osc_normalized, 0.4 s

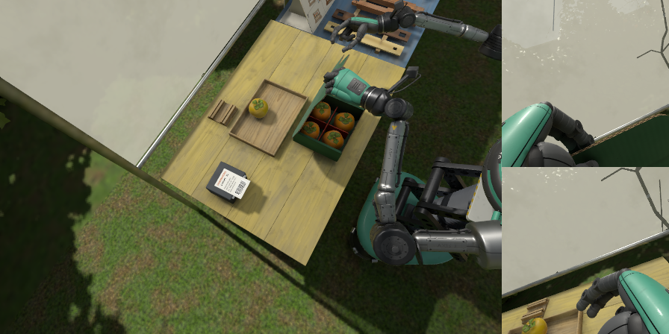R 682 -223 1021, 32 84 -44, 94 -32 8, 40, tips 15 19 124, 24 74 126, 6 74 125, -10 40 66, -21 39 59. L 618 22 1128, 52 -31 -80, -84 1 -55, 0, tips 15 -40 124, 24 -54 125, 6 -53 125, -10 -40 58, -21 -40 53. Base. Camera 520 545 1809, 25 -24 -94, -86 -50 -10

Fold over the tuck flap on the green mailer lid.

[0.000, 0.000, 0.000, 0.000, 0.000, 0.000, 0.16, 0.000, 0.000, 0.000, 0.000, 0.000, 0.000, 0.000, 0.000, 0.000, 0.000, 0.000, 0.000, 0.000, 0.000, 0.000, -0.100, -0.004, -0.143, -0.001, -0.561, 0.001, 1.00, 0.000, 0.000, 0.000, 0.000, 0.000, 0.000, -0.003, 0.010, 0.000, 0.000, 0.000, 0.000, 0.000, 0.000, 0.000, 0.000, 0.000, 0.000]
